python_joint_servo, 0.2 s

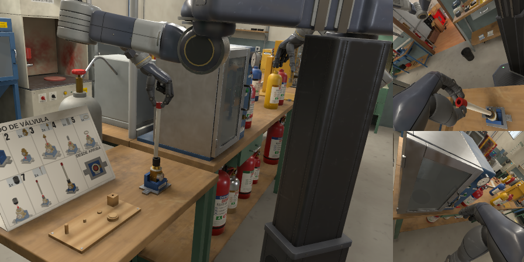R joints 62 78 -51 102 65 -98 25, 499 -320 453, 0 0 -100, 100 0 0, 96, tips 15 -12 123, 21 106 124, 4 106 125, -13 107 122, -28 104 102. L joints 55 96 -98 83 134 -80 -89, 442 212 326, 0 0 -100, 34 94 0, 13, tips 15 -33 124, 23 -61 125, 6 -61 125, -10 -42 56, -22 -42 51. Torso joints 801. Base. Camera -598 495 596, 88 -36 -32, -36 -93 8
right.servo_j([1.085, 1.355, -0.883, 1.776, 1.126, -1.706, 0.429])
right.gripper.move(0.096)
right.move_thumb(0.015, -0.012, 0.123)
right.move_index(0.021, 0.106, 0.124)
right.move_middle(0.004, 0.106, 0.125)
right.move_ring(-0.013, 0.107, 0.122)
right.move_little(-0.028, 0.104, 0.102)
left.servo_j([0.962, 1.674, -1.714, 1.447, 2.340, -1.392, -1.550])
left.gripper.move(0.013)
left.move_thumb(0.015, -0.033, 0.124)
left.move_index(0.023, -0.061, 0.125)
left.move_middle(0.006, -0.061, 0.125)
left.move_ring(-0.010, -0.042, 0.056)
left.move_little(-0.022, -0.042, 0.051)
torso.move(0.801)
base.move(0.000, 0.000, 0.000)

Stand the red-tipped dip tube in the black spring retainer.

right.servo_j([1.083, 1.357, -0.882, 1.773, 1.127, -1.707, 0.428])
left.servo_j([0.966, 1.677, -1.714, 1.447, 2.343, -1.392, -1.554])
left.gripper.move(0.000)
left.move_thumb(0.015, -0.040, 0.122)
left.move_index(0.023, -0.058, 0.124)
left.move_middle(0.006, -0.057, 0.124)
left.move_little(-0.021, -0.042, 0.051)
